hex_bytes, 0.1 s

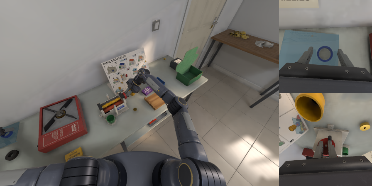R -101 661 544, -59 78 -19, 57 25 -78, 13. L -857 681 245, -27 82 50, 88 0 47, 72. Base. Camera 1557, 0 77 64, 100 0 0

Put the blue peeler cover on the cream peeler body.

800800800800800800E0A7E980283280080080057C800800800
